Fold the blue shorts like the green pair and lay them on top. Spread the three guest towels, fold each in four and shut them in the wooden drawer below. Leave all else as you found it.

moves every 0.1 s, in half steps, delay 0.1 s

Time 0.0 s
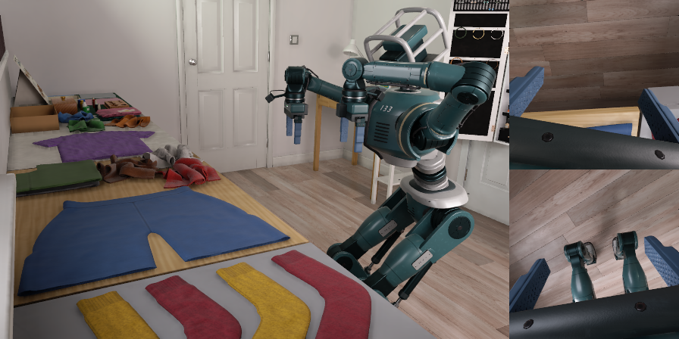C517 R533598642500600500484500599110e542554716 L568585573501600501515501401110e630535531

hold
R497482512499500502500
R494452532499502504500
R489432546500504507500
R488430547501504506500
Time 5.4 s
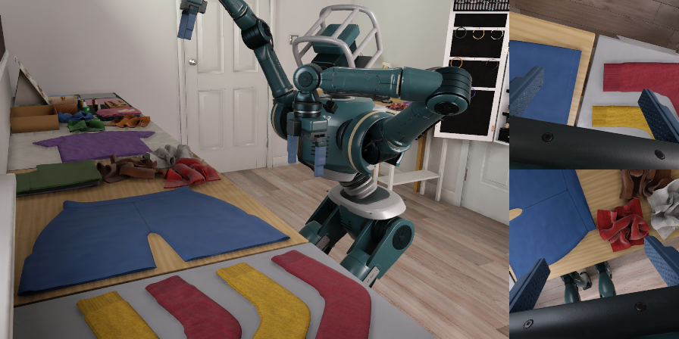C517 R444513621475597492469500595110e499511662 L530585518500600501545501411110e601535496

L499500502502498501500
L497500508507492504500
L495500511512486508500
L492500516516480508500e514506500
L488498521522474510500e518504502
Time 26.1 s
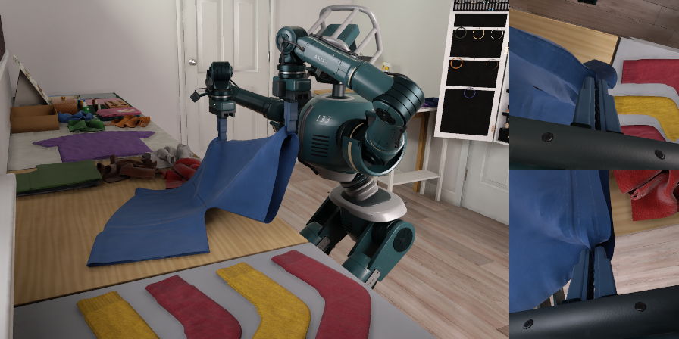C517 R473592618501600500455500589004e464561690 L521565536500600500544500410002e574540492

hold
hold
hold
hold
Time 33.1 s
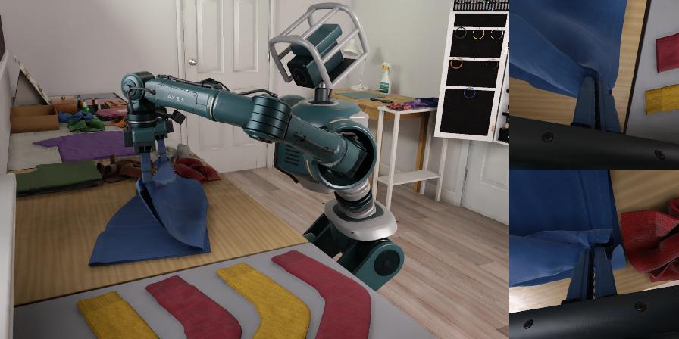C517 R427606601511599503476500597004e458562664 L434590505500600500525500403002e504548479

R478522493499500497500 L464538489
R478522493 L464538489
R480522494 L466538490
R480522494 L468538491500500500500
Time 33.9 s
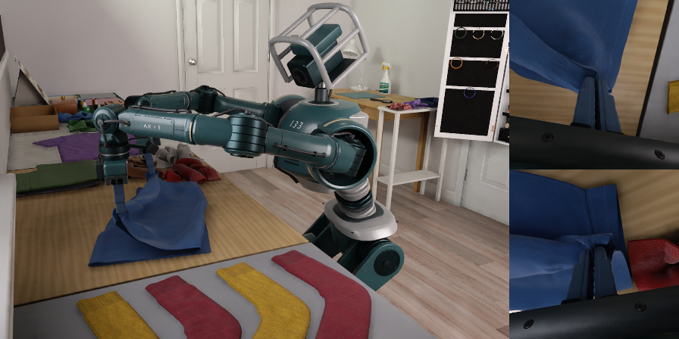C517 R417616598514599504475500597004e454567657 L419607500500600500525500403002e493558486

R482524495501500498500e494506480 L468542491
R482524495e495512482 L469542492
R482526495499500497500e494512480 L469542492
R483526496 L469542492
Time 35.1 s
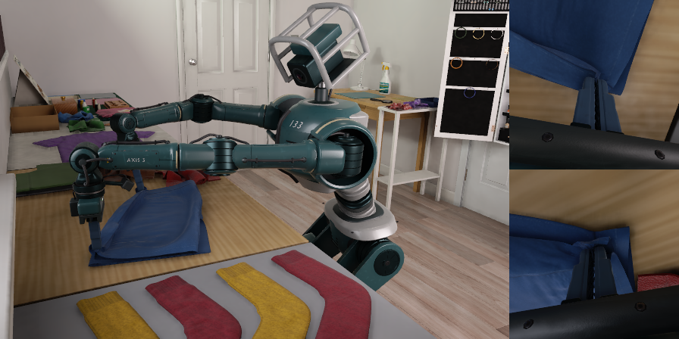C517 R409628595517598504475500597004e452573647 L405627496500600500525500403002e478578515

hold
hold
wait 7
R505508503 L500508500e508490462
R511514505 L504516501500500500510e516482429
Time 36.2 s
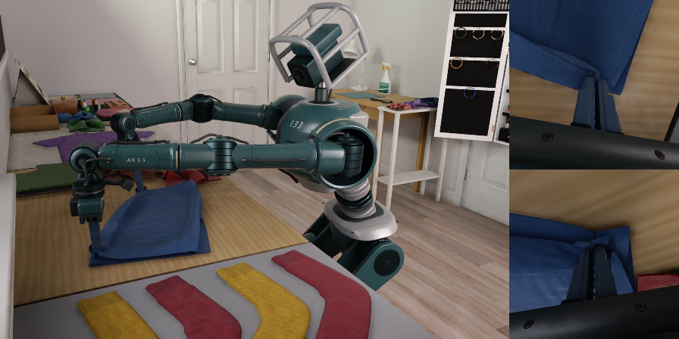C517 R409628595517599504475500597004e452573647 L405627496500600500525500403002e478578514

R509512504 L506512502502500501504e515488441
R504506505500500500506 L504506501500500500506e509494475
R499504504 L503502499e505496489
R498502506500500500512 L502502497500500500511
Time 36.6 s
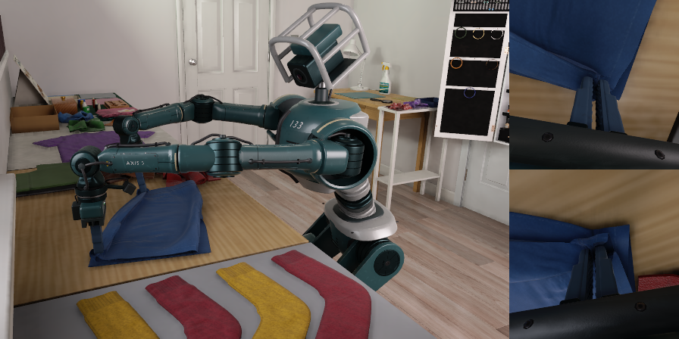C517 R411630596517599504475500597009e452573650 L406630496500600499525499403010e481575504

R498500506 L502500494
R498498506500500500507 L503498495500500500507
R497498505 L503498495
R497498505500500500507 L502498494500500500507
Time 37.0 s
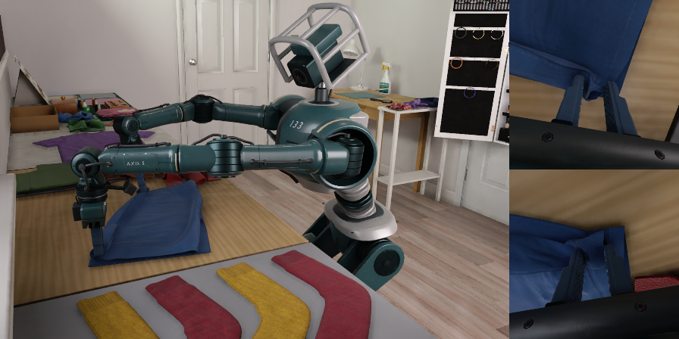C517 R410630598517598504475500597024e452574651 L407630495500600500525500403024e482575502

R497498505 L501498496
R498496503500500500505 L501496496500500500505
R499496502 L502496497
R497494501 L504496498
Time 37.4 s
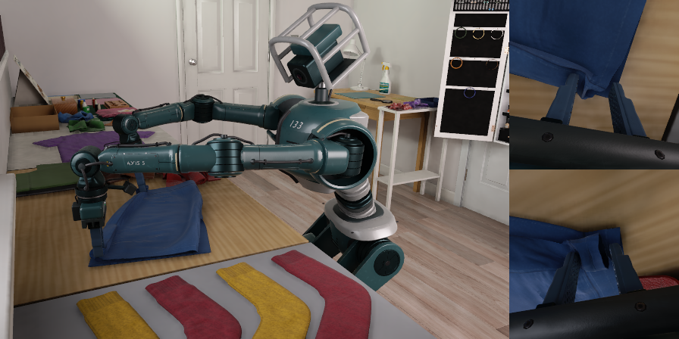C517 R410629598517599504475500597036e453573651 L407629494500600500525500403036e482574501

R497490501 L503490499
R498484499 L503484499
R498478499 L502478501
R496474499500500500503 L503474499500500500503
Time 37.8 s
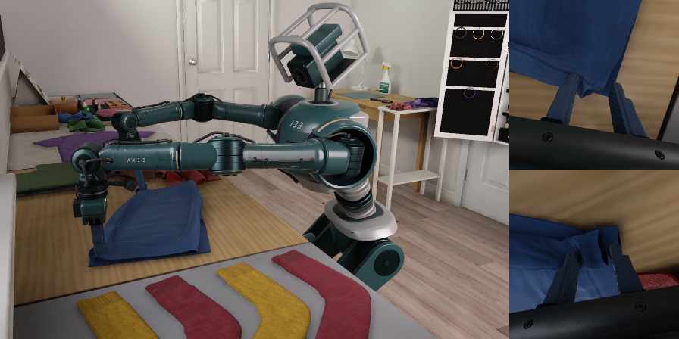C517 R409626598517598504475500597036e453573650 L408626494500600500525500403036e483573499

R496470499 L503472499
R498468499 L504470501
R498468499499498502500 L506468502
R500468500499500504500 L508466503
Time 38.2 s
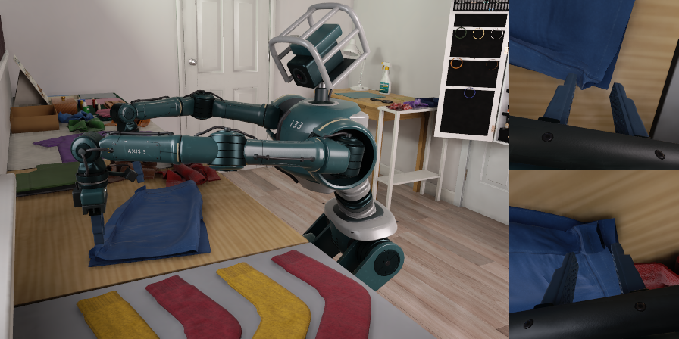C517 R408620598517599504475500597039e453570649 L408620494500600500525500403039e483570499

R500466500499500509500 L513466506
R502464501497500512500 L519464510
R502462504497500512500e511474527 L525462517
R505460503497500512500 L530460520
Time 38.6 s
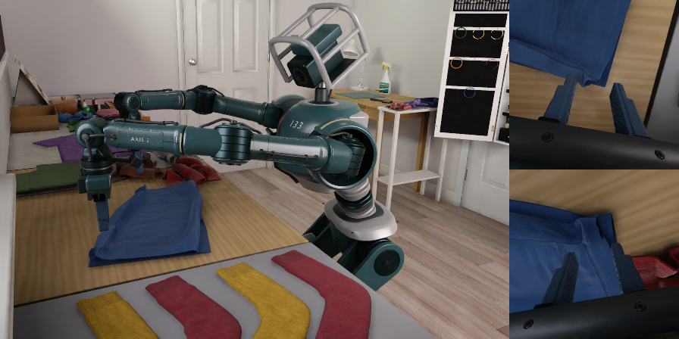C517 R409612599509600502475500597039e454566652 L412612496500600500525500403039e486565494

R505458503497500512500 L535456523e530462469
R505458503497500512500 L535458523
R503474502 L521474516
R502492501 L506492506
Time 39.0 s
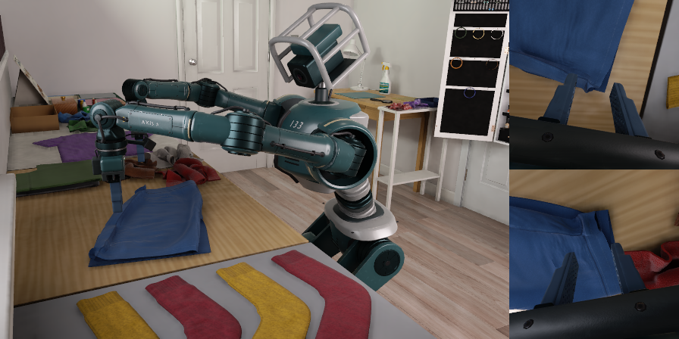C517 R410603599500600500475500597039e456561657 L419603501500600500525500403039e492557488

R500502500500500500500
R500500500
hold
B499497503
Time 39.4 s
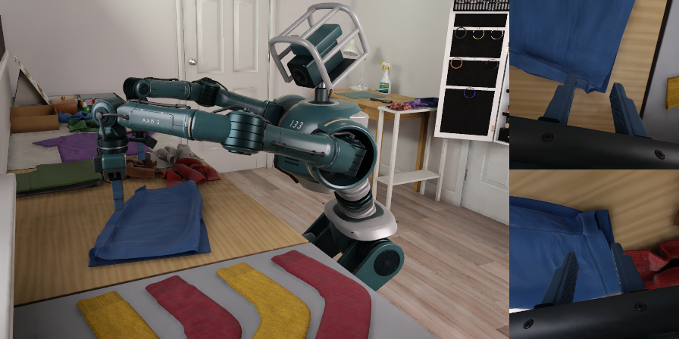C517 R410603599500600500475500597039e456560658 L419603501500600500525500403039e493557488

B498492508
B497487514
B497482520
B496478525
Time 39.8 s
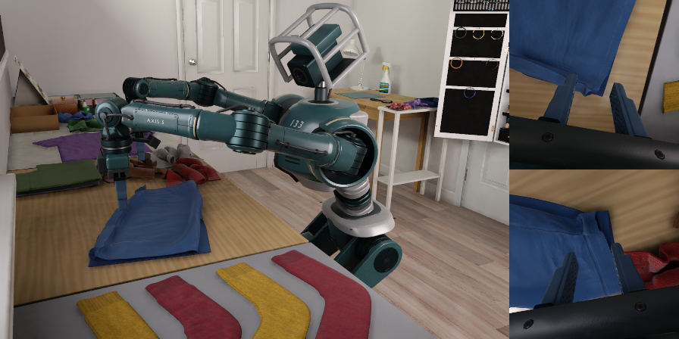C517 R410603599500600500472500596039e455560659 L422603501500600500528500404039e495557489

L500500500 B495474528
B494470532
B494468535
L500500500 B494466538
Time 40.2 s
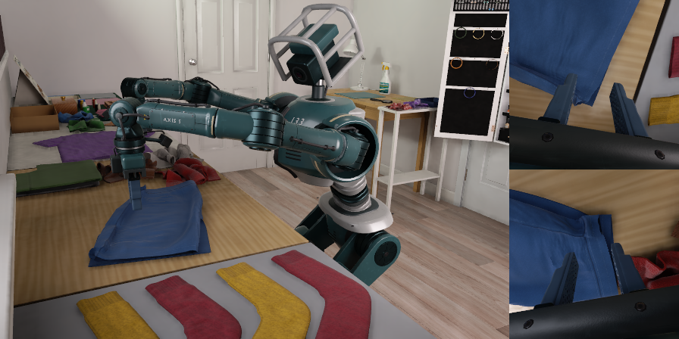C517 R408603598500600500463500593039e448560661 L430603502500600500537500407039e503557496

B494464540
B493464539
B493464539
B494465538
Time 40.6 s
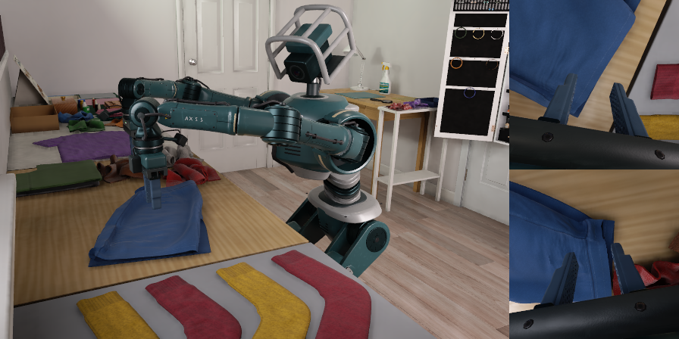C517 R407603596500600500452500588039e439560664 L440603503500600500548500412039e513557506

B495468536
B495470533
B495473529
B495477525
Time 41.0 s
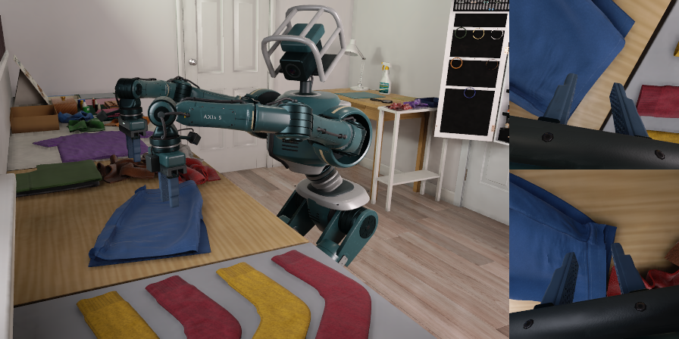C517 R406603595500600500443500582039e430560665 L448603506500600500557500418039e521557517

B496482521
B497486516
B498491510
hold
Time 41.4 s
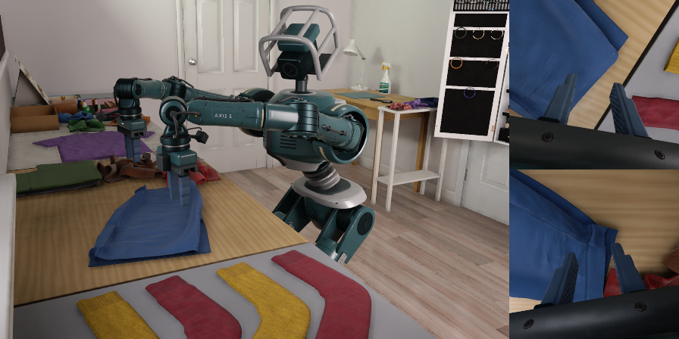C517 R405603594500600500438500579039e425560666 L453603507500600500562500421039e526557524

hold
hold
hold
hold
R497500505500484500500 L505500529500512500500
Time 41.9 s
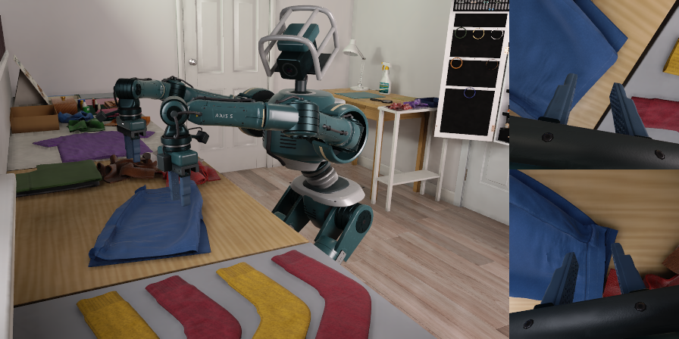C517 R405603594500600500438500579039e424560666 L453603507500600500562500421039e526557525

R496500509500470500503 L508500560500522500500
R497500512500464500500 L509498570500526500500
R495502511500464500500 L507500569500526500500
R495502511500464500500 L506500567500526500500
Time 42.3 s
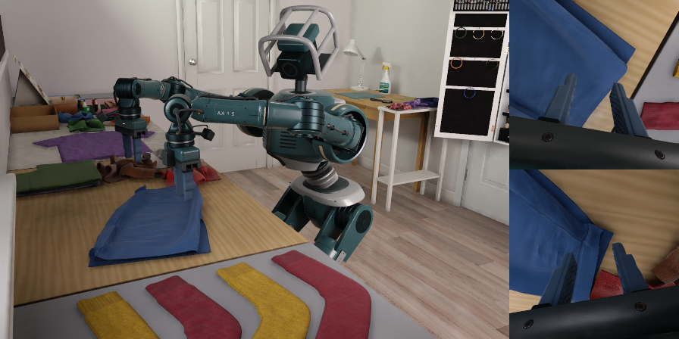C517 R405603596500600500425500566042e424561667 L455603518500600500551500414039e529555523

R496502509500464500500 L508500568502526501503e506486502
R496500509500464500500 L508500565502526501500e503488502
R498500511500464500500 L506500564501526498500
R498502511500464500500 L504500563501524498500
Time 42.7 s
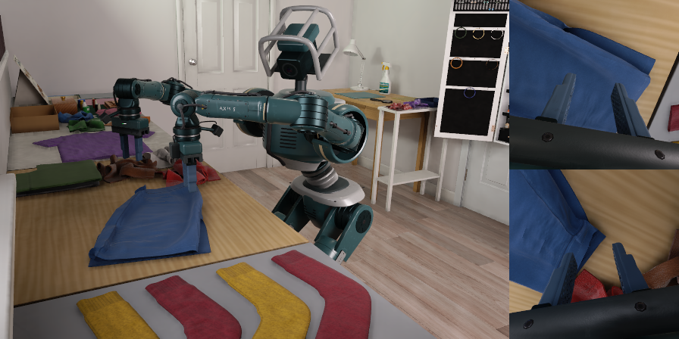C517 R404603598500600500410500543042e423562669 L456603533500600500533500405042e531553523

R496504509500464500503 L504500563500526500500
R497502508500464500500 L505500561502526501500
R499502509500464500500e500496507 L504500560502526501500
R499504509500466500500 L501500556501526498500
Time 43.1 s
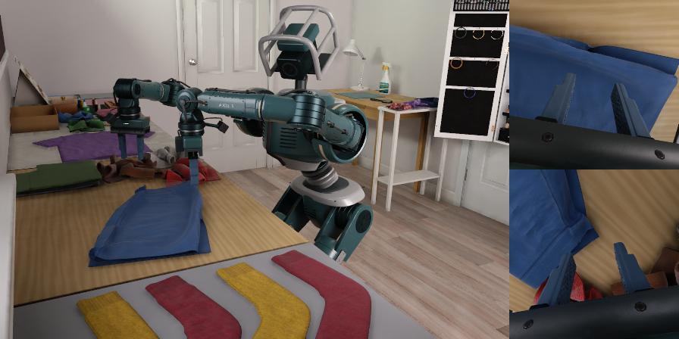C517 R403604600500600500401500516045e423563672 L457603547500600500513500401042e529552524

R497504508500466500500 L501498556501526498500e483490515
R498502506500464500500 L500500555500524500500
R499502504500464500500 L499500552500524500500
R499504504501464498503 L496500553500526500500
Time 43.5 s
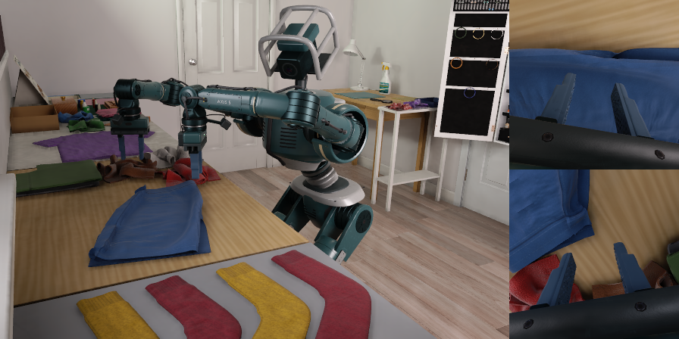C517 R403604601500600500401500489045e423563673 L458603559500600500494500400042e526551527

R498504506501464498500 L496500550500526500500
R499504504500464500500 L495500547502526501500
R501504503500466500500 L495502547503526499500
R499504502500466500500 L494502546501526498500
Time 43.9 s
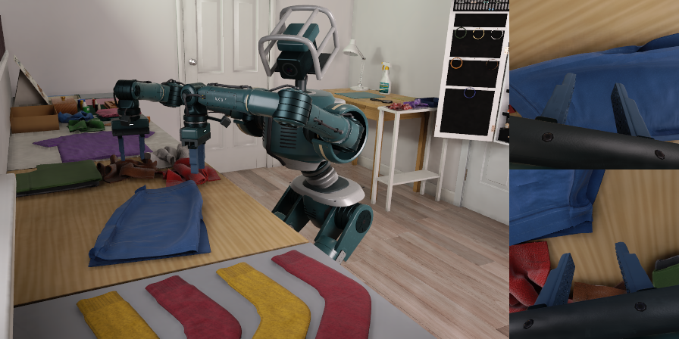C517 R403605603500600500408500462048e422565674 L457603571500600500474499403042e521551531

R499504502500464500500 L493502543500524500503
R502506501500464500500 L493502543500524500500e480496523
R503506502500464500503 L491504542500524500500e479496525
R502506504500464500500 L491506542500524500500e478502522
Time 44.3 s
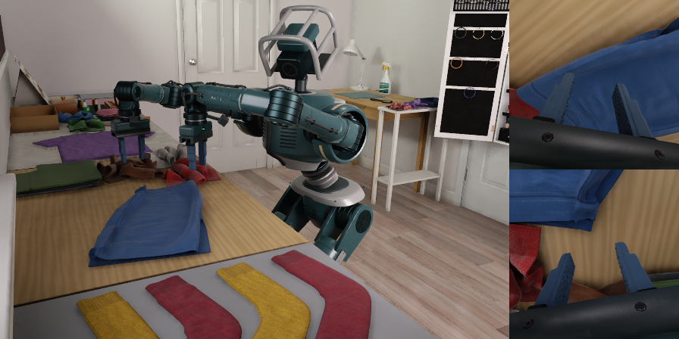C517 R403606603500600500421500438048e422566674 L455603581500600500456500410045e516551536

R502508501500466500500 L492508541500524500500e480504520
R502508501500464500500 L492510541500526500500
R503508502500464500500 L492510541500526500500
R505510503498464499500e500498507 L494512539500524500500
